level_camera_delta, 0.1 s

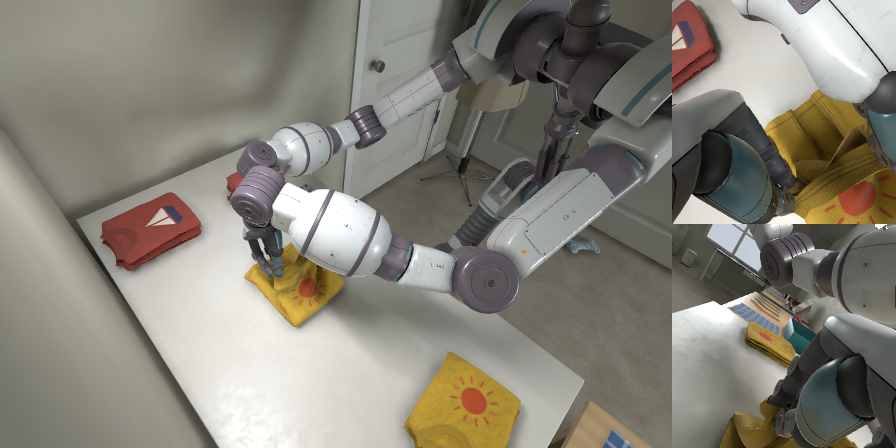R -16 713 600, 31 89 -33, 60 -45 -66, 0, tips 18 48 153, 30 64 155, 6 64 154. L -106 713 519, 30 89 -33, 60 -45 -66, 0, tips 16 -46 153, 27 -64 155, 6 -63 154. Base. Camera 841, 4 73 68, 100 -5 0

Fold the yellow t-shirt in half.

R485518517495500495500t507525491i499482492m501493496 L485518518495500495500t508472489i502519492m501509495 B500500500
